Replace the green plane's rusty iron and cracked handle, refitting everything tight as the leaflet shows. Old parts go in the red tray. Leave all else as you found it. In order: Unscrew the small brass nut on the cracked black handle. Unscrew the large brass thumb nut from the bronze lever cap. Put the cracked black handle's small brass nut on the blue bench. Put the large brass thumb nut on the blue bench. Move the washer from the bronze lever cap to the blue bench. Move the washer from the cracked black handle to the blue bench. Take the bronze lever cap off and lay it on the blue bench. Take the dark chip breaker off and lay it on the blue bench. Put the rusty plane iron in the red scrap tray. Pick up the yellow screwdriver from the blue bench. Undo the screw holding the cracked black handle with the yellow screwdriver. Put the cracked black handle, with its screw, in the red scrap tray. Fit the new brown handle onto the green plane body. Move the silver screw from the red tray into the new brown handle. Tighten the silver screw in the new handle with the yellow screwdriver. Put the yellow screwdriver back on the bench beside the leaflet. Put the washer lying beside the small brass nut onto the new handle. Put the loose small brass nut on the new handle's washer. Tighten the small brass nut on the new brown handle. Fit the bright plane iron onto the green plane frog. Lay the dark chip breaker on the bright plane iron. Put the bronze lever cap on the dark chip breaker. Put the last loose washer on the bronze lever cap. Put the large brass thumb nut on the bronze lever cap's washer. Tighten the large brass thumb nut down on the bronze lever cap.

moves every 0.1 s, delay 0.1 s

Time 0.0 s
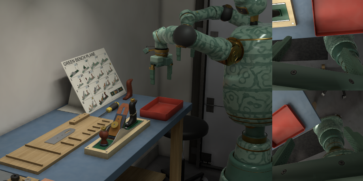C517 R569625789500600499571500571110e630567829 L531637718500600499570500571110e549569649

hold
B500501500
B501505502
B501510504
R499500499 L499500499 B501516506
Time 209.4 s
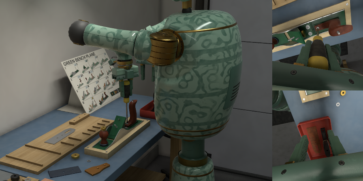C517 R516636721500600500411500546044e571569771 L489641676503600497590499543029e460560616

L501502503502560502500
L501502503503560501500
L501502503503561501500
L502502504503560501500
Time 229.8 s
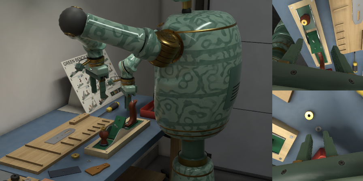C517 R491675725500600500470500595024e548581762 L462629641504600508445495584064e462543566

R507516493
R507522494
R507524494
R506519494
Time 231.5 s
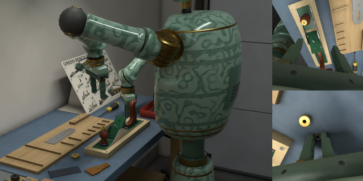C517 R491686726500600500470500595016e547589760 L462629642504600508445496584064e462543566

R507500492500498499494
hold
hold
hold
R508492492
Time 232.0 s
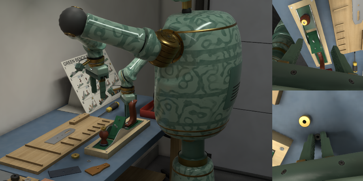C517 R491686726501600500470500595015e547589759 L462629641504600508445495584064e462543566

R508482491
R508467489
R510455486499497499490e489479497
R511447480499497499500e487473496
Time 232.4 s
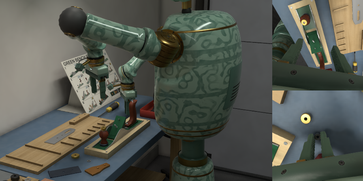C517 R491679726500600500470500596015e548584761 L462629642504600508445496584064e462543566

R513445472
R515447466
R515451461
R516462453500497499500
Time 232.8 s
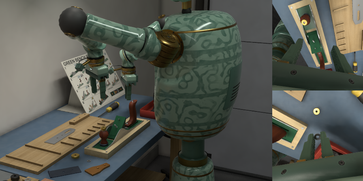C517 R492657719499600500471500596014e548570762 L462629641504600508445496584064e462543566

R515474447
R514485444501499499500
R512492447
R509496458
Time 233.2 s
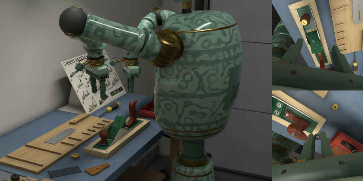C517 R495645701499600500470499595014e538560755 L462629641504600508446496584064e462543566

R507498471499500500500
R504500485
hold
hold
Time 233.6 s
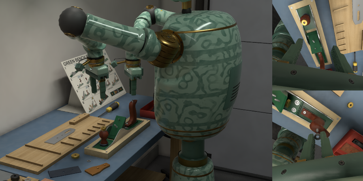C517 R497644689500600500469500595014e530558747 L462629641504600508445496584064e462543566

hold
R502507497
R502513497
R502515498
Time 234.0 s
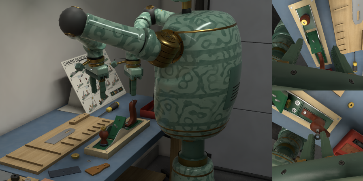C517 R497644689500600500469500595014e530559747 L462629641504600508445495584064e462543566

R502512498
R502511497
R502509497
R502506497501501500500
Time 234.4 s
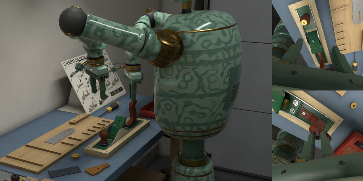C517 R497650689500600499469500595014e529563747 L462629641504600508445496584064e462543566

hold
hold
hold
R503503498
R503506498
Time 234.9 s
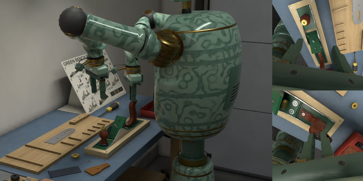C517 R497651689500600500469500595014e529564747 L462629641504600508445496584064e462543566

hold
hold
hold
R503502498501501500510
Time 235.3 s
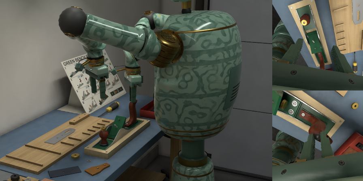C517 R497652689500600500469500595014e529565747 L462629641504600508445496584064e462543566

R502502498501501500508
R502500497
R501492497
R500485500
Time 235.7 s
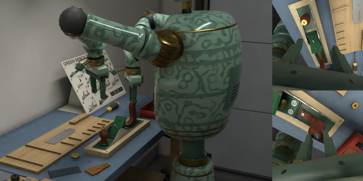C517 R497652689500600500469500595024e529565747 L462629642504600508445496584064e462543566

R496485510500500500500
R491490522500500500509
R485501535500499500500
R482513542
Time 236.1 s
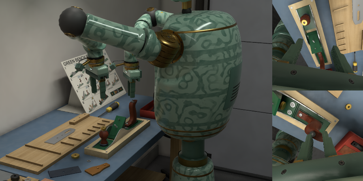C517 R495647694500600500469500595024e532561750 L462629641504600508445495584064e462543566

R484528539
R488538531501498500500
R492546522
R495548515500498500500
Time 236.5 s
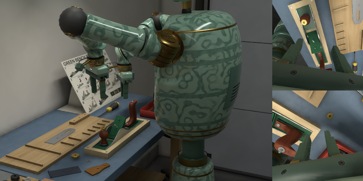C517 R487656711500600499469501595031e539569757 L462629642504600508445495584064e462543566

R499539507
R502526501
R504513496
hold
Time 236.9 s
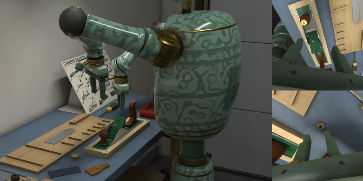C517 R483672718501600499469501595031e540580757 L462629642504600508445495584064e462543566

R508500491
hold
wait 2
R509499490
R509498490
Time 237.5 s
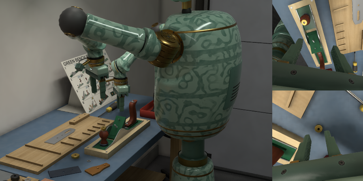C517 R482673719500600500470500595031e540581756 L462629641504600508445496584064e462543566

hold
hold
hold
R509506490
R508514491
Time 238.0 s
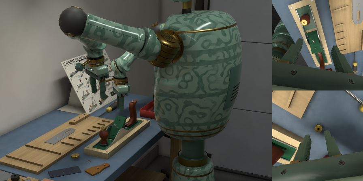C517 R482673719500600500470500595031e540581757 L462629641504600508445496584064e462543566

R508523491
R508526491
R509522491
R508515491
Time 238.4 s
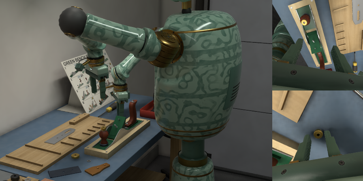C517 R482682719500600500469500595031e539586755 L462629641504600508445496584064e462543566

R508507490
hold
hold
R509498489499497499469
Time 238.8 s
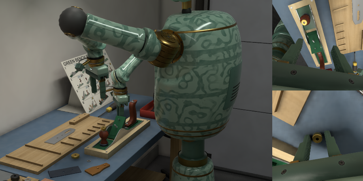C517 R482686719500600500469500595031e539589754 L462629641504600508445495584064e462543566

hold
hold
hold
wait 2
R509490488
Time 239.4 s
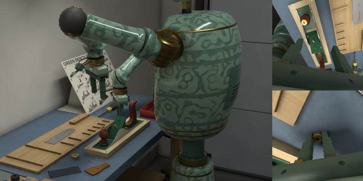C517 R482685719500600500470500595020e539589754 L462629641504600508445496584064e462543566

R509479488499496500500
R510466488499491500500
R512459487499484499500
R513459484500469499500
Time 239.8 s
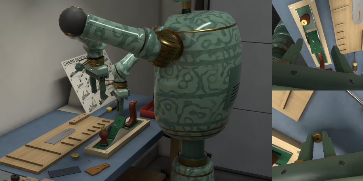C517 R482676720499600500465500594020e540585756 L462629641504600508445496584064e462543566

R514465481500455499500e488491492
R515471480500445499500
R515474481500441499500
R515475481501441499500
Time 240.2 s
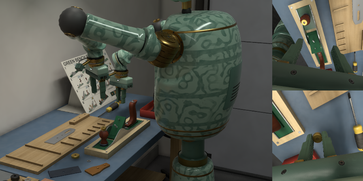C517 R483662716499600500418500557020e541576758 L462629641504600508445496584064e462543566

R514475482501441500500
R514475483501440500500
R513476483500440499500
R513477482501441499500
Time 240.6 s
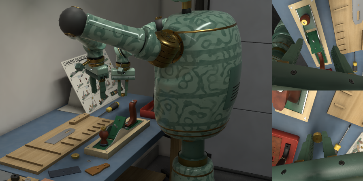C517 R486652713499600500402499479020e543574759 L462629641504600508445496584064e462543566

R514479481501441500500
R514484479501442500500
R515489476500442500500
R516493473500442500500
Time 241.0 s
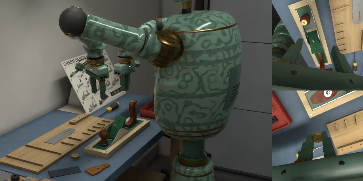C517 R488644707500600500448500415020e542572759 L462629641504600508445496584064e462543566

R516496473501442500500
R516497472501443500500
R515497472501444500500
R514498474501447500500
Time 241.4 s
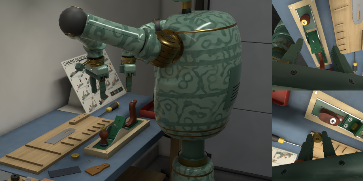C517 R493642697500600500526500404020e539576756 L462629641504600508445496584064e462543566

R512498478500452500500
R510499482500463500500
R507499487500475501500
R504500492501487501500
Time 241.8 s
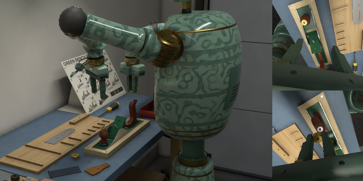C517 R497641690500600500578500437020e535579752 L462629641504600508445496584064e462543566

hold
R501500497500500500500
hold
hold
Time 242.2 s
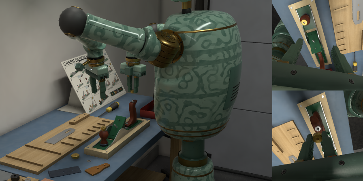C517 R497641689499600500582500443020e534580752 L462629641504600508445496584064e462543566

R501507497
R501515497
R501518497
R502517497
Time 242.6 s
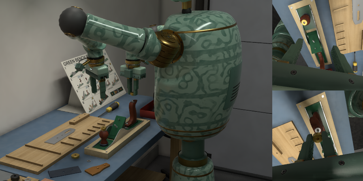C517 R497645689500600500582500443020e534582752 L462629641504600508445495584064e462543566

R502514497
R502511497
R501507497
R502503498501500500500
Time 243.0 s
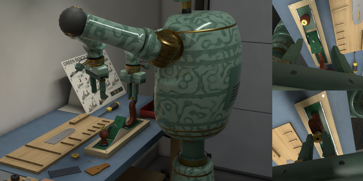C517 R497650689499600499582500443020e535587751 L462629641504600508445495584064e462543566

hold
hold
R502500498501524500500
R502500498500547500500
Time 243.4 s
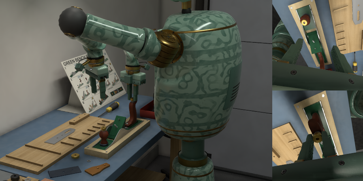C517 R497650689499600499580500440020e535588751 L462629641504600508445495584064e462543566

R502500498500558500500
R502500498500559499500
R502500498500560499500
R502500498500560499500
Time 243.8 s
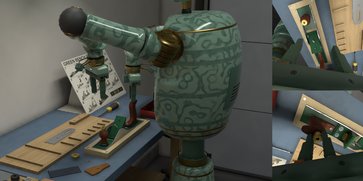C517 R497650689499600500512500401020e534583751 L462629641504600508445495584064e462543566

R503500498499560500500
R503500498499560500500
R503500498499560500500
R503500498499561499500
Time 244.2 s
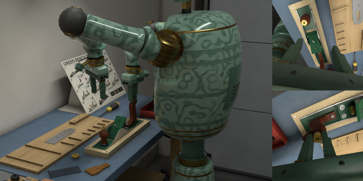C517 R497650689499600500433500425020e532578750 L462629641504600508445496584064e462543566

R503500498499561499500
R503500498500560500500
R503500498500560500500
R503501498500560500500
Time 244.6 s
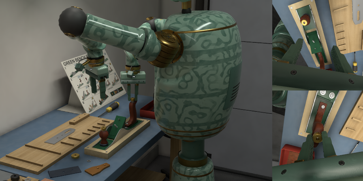C517 R497651689499600500400499502020e531573750 L462629641504600508445496584064e462543566

R503501498500560499500
R503501497500561499500
R503501497500561500500
R503501497499561500500e499502499
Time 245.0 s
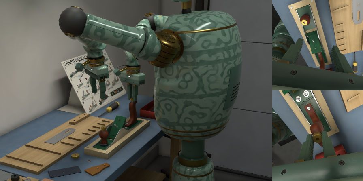C517 R497651689499600500435499576020e530567748 L462629641504600508445496584064e462543566

R503501497499561499500
R504501497499561499500
R504501497499561499500
R504501497500558500500
